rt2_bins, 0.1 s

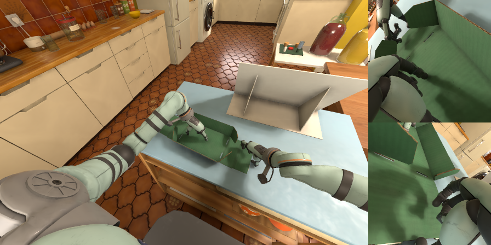R 483 -50 3, 13 13 -98, 69 70 18, 32, tips 10 9 91, 13 69 91, 5 37 63. L 483 175 11, 0 1 -100, -3 100 1, 56, tips 13 7 103, 13 -87 104, 5 -37 62. Base. Camera 140 35 544, 56 33 -76, 44 -90 -7

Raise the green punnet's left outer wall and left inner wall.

0 128 128 128 128 128 128 164 129 129 127 128 128 128 128 128 128 128 128 128 128 128 128 126 128 128 128 128 128 128 128 128 128 128 128 128
